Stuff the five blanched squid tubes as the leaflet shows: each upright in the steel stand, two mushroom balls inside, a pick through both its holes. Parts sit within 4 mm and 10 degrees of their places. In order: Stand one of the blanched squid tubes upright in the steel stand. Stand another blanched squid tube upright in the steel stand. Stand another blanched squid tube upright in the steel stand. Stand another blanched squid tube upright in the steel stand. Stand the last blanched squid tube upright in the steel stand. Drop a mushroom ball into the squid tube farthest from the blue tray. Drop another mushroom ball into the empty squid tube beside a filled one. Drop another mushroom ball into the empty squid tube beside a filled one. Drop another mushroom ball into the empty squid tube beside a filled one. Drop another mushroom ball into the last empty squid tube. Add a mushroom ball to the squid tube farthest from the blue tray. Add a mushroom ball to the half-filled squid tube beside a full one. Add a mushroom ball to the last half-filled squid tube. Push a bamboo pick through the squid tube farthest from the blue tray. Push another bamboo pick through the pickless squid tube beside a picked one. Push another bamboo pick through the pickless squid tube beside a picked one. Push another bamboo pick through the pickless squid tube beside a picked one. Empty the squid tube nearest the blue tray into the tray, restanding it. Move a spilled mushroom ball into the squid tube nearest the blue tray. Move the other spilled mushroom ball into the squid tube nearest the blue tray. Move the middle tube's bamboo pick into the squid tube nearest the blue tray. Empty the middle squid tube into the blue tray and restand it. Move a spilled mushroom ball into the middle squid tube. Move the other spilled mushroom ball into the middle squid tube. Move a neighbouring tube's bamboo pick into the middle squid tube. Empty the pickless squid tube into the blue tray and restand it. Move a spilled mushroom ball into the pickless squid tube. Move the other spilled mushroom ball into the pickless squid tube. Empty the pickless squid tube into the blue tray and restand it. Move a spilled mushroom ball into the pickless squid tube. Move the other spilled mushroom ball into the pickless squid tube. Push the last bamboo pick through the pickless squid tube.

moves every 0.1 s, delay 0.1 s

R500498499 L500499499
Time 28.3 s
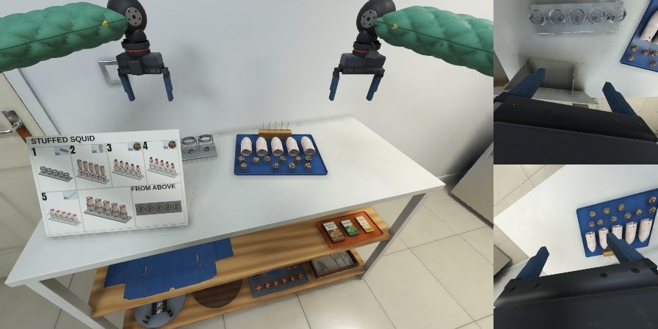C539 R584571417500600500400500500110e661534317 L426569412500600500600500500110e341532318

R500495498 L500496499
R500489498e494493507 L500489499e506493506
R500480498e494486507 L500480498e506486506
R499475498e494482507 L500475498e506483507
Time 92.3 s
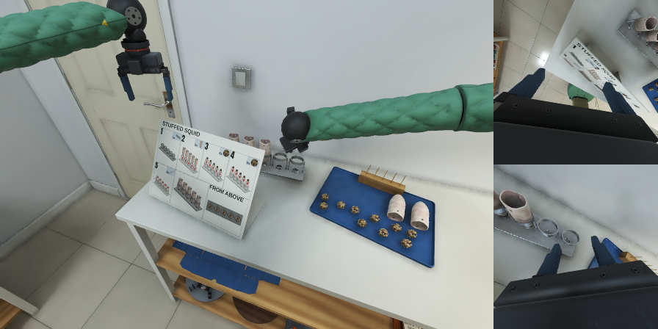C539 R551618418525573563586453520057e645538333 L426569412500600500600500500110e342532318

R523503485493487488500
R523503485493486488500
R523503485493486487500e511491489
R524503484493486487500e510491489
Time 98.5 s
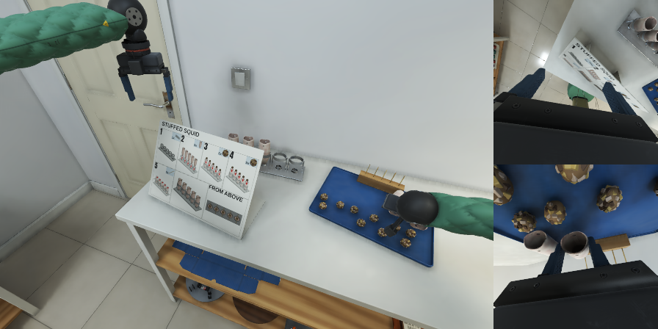C539 R630647369539572557417500556044e693558258 L426569413500600500600500500110e341532319

R482453511502504503490
R472464519503507506490
R471478520505510508500
R475487517506512510500
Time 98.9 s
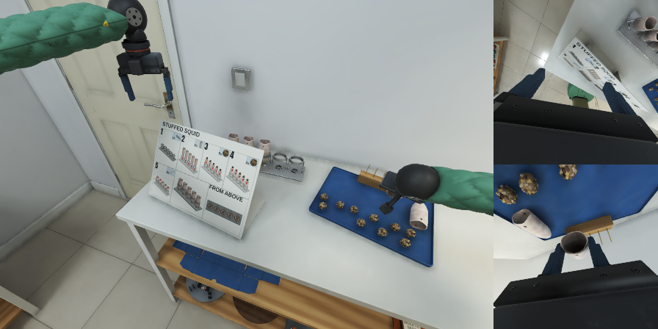C539 R622630376539573557422493562044e692556261 L426569413500600500600500500110e341532320

R479492513506513512500
R480493511507513512500
R481493510507514512500
R480493511507514512500
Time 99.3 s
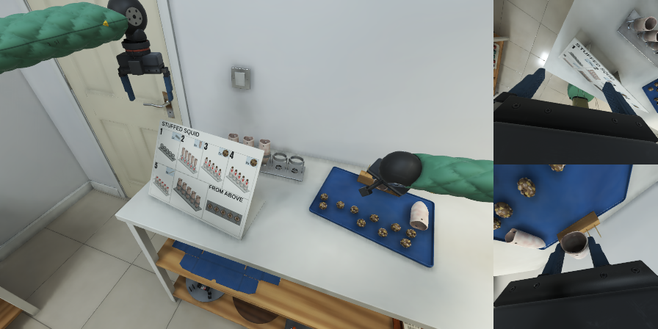C539 R614627381537574556438475574044e689554272 L426569413500600500600500500110e341532319

R480493512506513512500
R480493512507513512500e489499527
R481493512507514512500e490498525
R481493512507514512500e488500526
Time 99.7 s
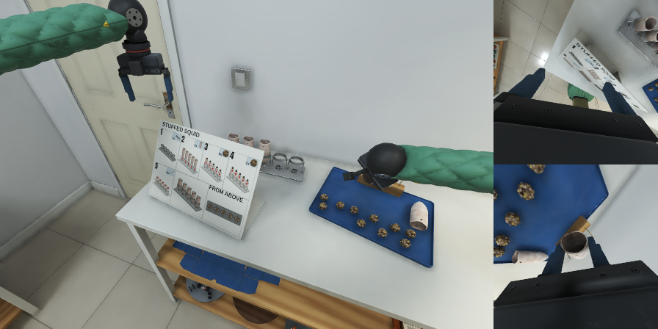C539 R607626386535575556457460581044e686555281 L426570413500600500600500500110e341532319

R480494511506513513500e489502524
R480492512506513512500
R480492512507514512500
R481495511507514512500
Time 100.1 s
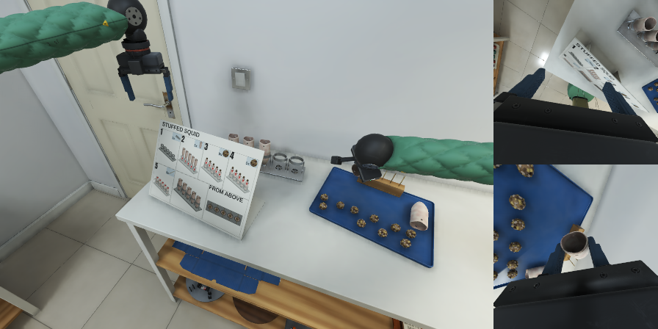C539 R599623391532576556482447583044e682554289 L426569413500600500600500500110e341532319

R480493512507513512500
R480492512507513512500
R481493512507513512500
R481493512506514513500
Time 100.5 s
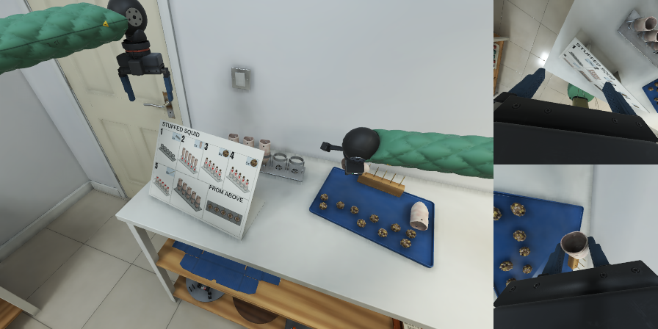C539 R590621397530576557512438577044e678556297 L426570412500600500600500500110e341532319

R481493512506514513500
R481493511507513512500e485502522
R481493512507513511500e485503522
R481492513507514512500
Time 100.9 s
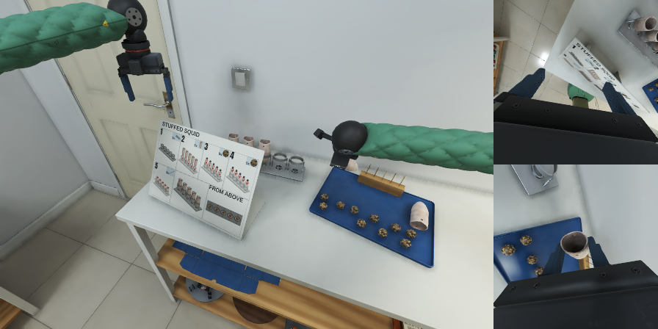C539 R582619403527576558539436566044e674558303 L426569412500600500600500500110e341532319

R481493512506514512500
R481493512507514512500
R481493512507513512500
R481493511507513512500
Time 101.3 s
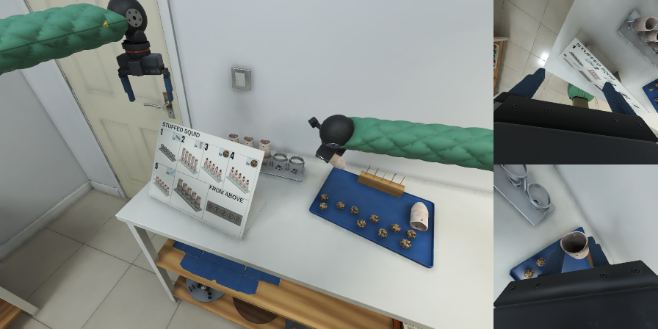C539 R575617408526576559559439552044e669560310 L426570412500600500600500500110e341532319

R481492512507514513500
R481493512507514513500
R481493512506513512500e482506520
R482493512506513512500
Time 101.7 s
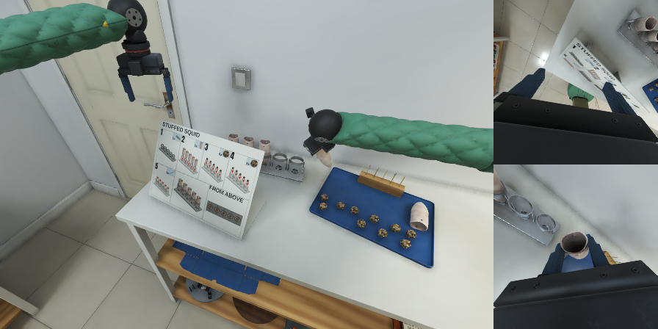C539 R566615414524575562580449531044e664564317 L426570412500600500600500500110e342532319

R482492513507514512500
R482493512507514512500
R481493511507514512500
R482493511506513512500
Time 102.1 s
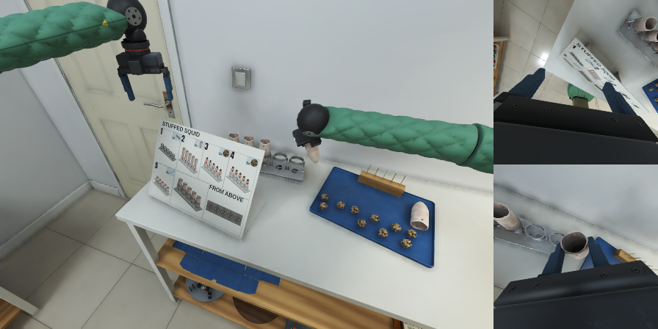C539 R559612419524573564591461511044e657566323 L426569412500600500600500500110e342532318

R482493512507513513500
R483492513507514512500
R482492512507514512500
R481493512506513512500
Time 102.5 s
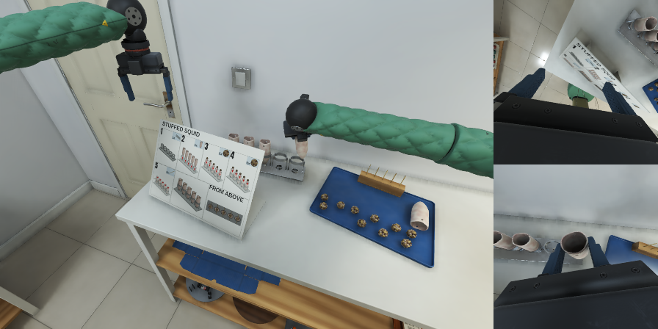C539 R552610424524572566597478489044e651571329 L426569412500600500600500500110e342532318

R477491516506513512500e471511521
R472492518506513511500e467508524
R474500517505509508500
R481510512
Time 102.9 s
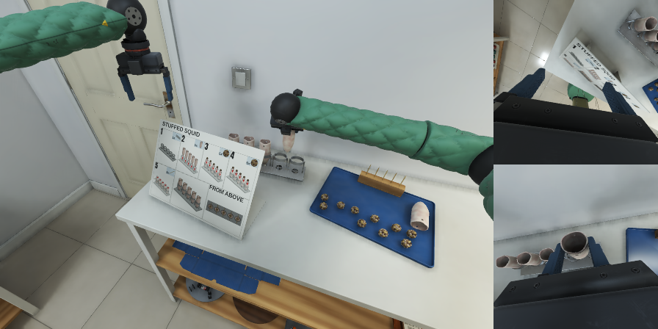C539 R540607432525570567595498468044e641574336 L426569412500600500600500500110e342532318

R491513506
R498510501
R502505499
R502503498
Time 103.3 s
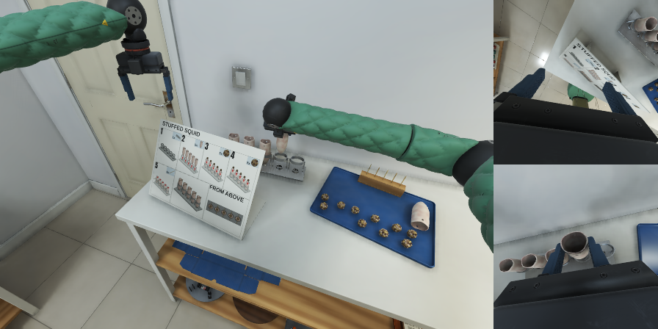C539 R537612435524570568594500466044e636577339 L426569412500600500600500500110e342532318

R501502498
R500502499
hold
hold
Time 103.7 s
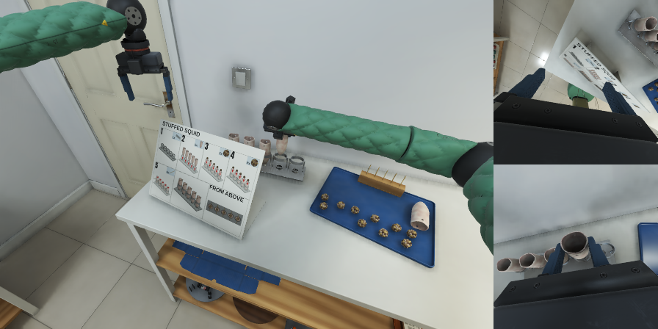C539 R537614435524569568594500467044e636578339 L426569412500600500600500500110e342532318

hold
hold
hold
R502498498
R503498498
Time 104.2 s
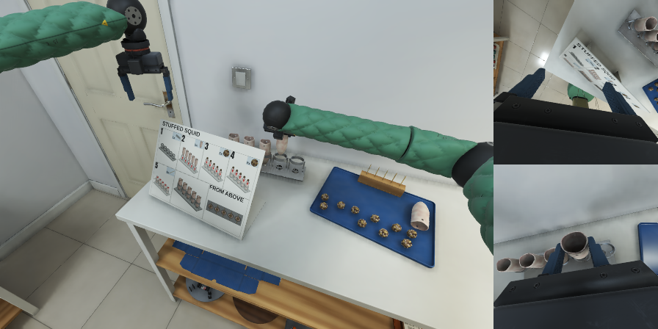C539 R537614435524569568594500467044e636578339 L426569412500600500600500500110e342532318

hold
hold
hold
R501502499
R501506499500501499500
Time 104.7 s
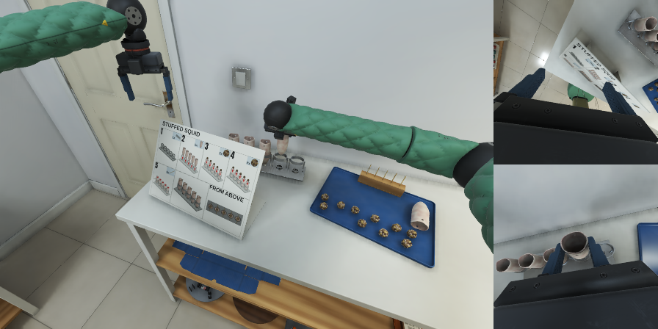C539 R537613435524569568594500467044e636578339 L426569412500600500600500500110e342532318

R501510499
R501511499499500499500
R502513499
R502513499
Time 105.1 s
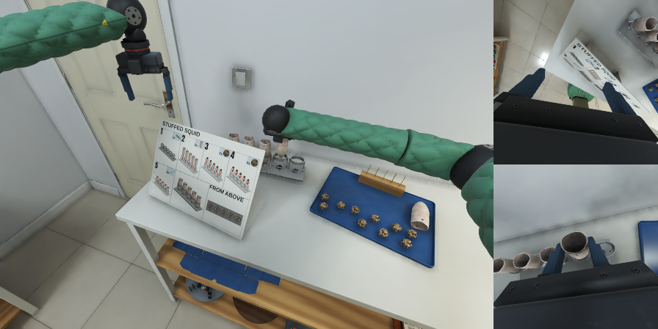C539 R537617435526570567594498466044e636580339 L426569412500600500600500500110e342532318

R501514499
R501513499
R501512498
R501510498
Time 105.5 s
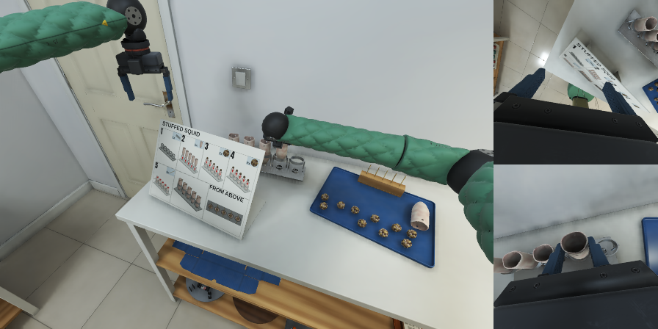C539 R537624435526570567594498466044e635583338 L426569412500600500600500500110e342532318

R501505499
hold
hold
hold
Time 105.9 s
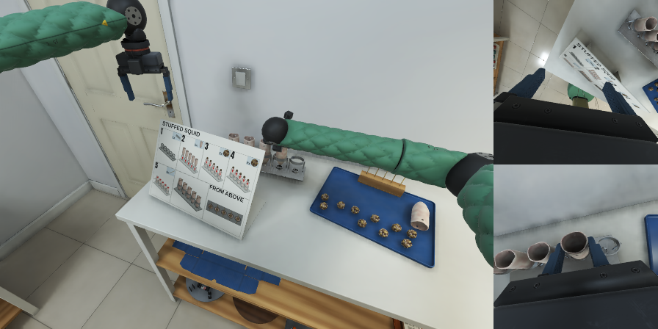C539 R538627435526570567594498466044e635585338 L426569412500600500600500500110e342532318

R500503498e495501503
R500507498
R501508499
R501507499
R501504499
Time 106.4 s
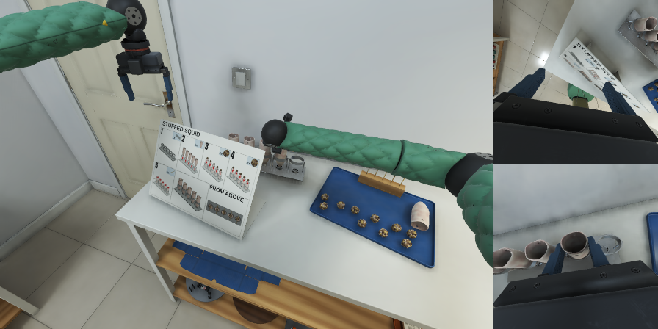C539 R537630435526570567594498466044e635585338 L426569412500600500600500500110e342532318

R501502499500500500513
hold
hold
hold
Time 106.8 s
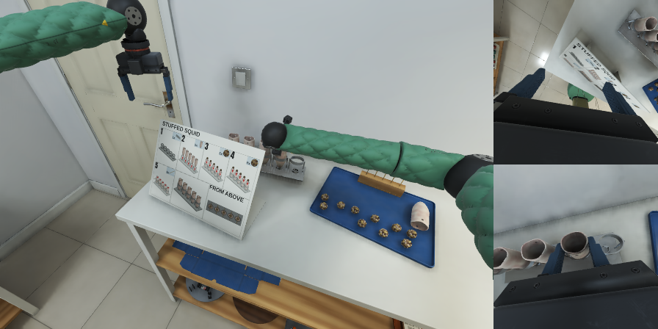C539 R537632435526570567594498466054e635586338 L426569412500600500600500500110e342532318

R501496498
R500485496
R500472494
R505460488
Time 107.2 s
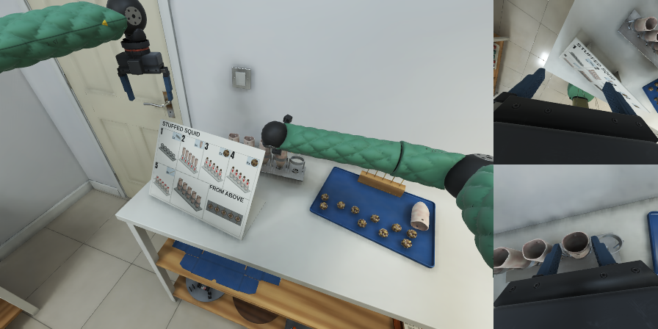C539 R537629434526570567594498466057e635585338 L426569412500600500600500500110e342532318

R512456483500499499500e513480496
R525469477498495496500
R535486474496490492500
R535500477494487489500
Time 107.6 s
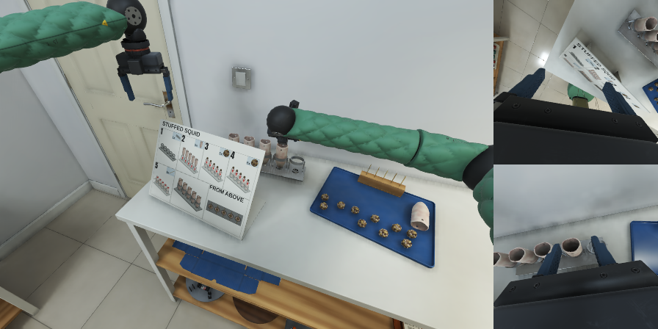C539 R542614428525570567595495469057e642577335 L426569412500600500600500500110e342532318

R528503482494486489500
R524503485494485488500
R523504485494485488500
R523503484493485488500
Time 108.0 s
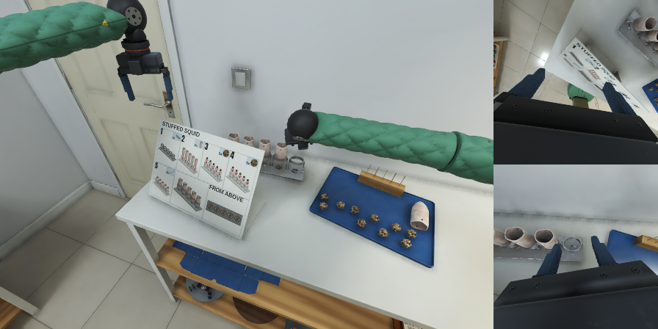C539 R553615421524571566597480487057e654573326 L426569412500600500600500500110e341532319

R523503484493486488500e515489486
R523502484494486488500e514489486
R523503485494485488500e514491485
R523503485493485489500e514493484
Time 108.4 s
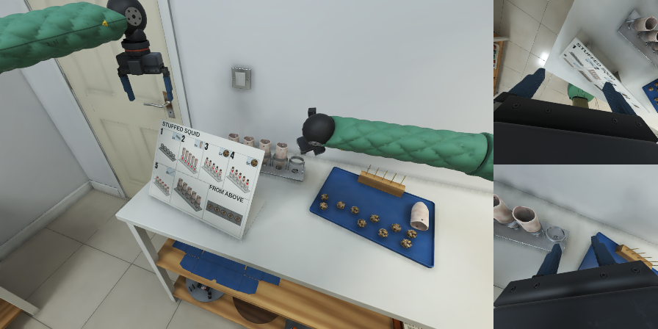C539 R564617414522573564591461513057e662568318 L426569412500600500600500500110e342532318

R522503485493486489503e513494485
R522503485494486488500e514493484
R523503484494485488500e512493484
R523502484494485488500e513492483
